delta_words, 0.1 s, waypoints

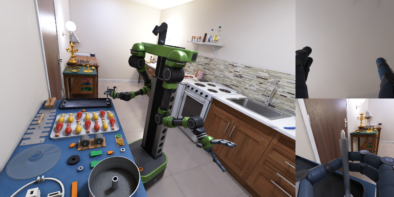R -352 526 1304, -79 1 61, 61 -1 79, 5, tips 0 -10 128, 12 12 129, -12 11 130. L 465 462 491, 47 -8 -88, 4 100 -7, 126, tips 0 75 145, 12 -74 147, -12 -74 147. Base. Camera 652, 6 39 92, 99 -15 0

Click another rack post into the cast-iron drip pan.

R down 7 tipnear 1 tipleft 1 close 5t500509495i500492495m500490494 L right 0 tipaway 0 B500500500
